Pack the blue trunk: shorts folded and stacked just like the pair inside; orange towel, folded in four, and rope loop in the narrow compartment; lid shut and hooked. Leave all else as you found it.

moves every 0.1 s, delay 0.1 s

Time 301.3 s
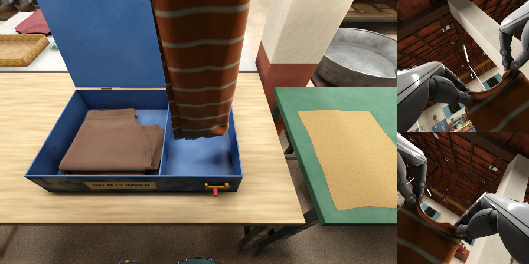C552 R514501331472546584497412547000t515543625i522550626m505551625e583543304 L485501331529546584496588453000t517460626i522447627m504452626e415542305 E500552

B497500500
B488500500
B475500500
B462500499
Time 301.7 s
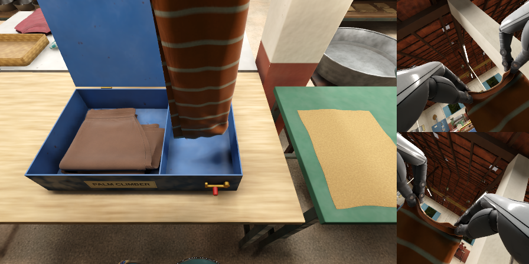C552 R514501331472546584497412547000t515543625i522550626m505551625e583543303 L485501331529546584496588453000t517460626i522447627m504452626e415542304 E500552

B451500499
B444500500
B440500500
B439500499
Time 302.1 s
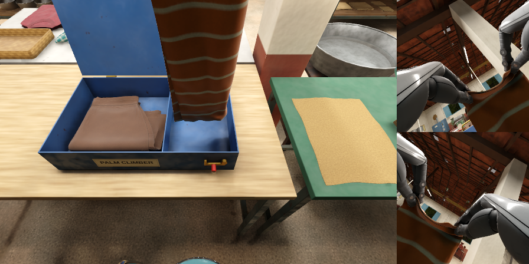C552 R514501331472546584497412547000t515543625i522550626m505551625e583543304 L485501331529546584496588453000t517460626i522447627m504452626e415542305 E500552

B440500499
B445500499
B453500500
R500501502 B464500500
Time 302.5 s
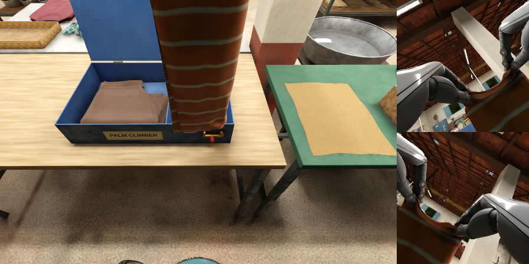C552 R514501331472546585497412547000t515543625i522550626m505551625e583543304 L485501331529546584496588453000t517460626i522447627m504452626e415542306 E500552

B476500500
B489500500
hold
hold
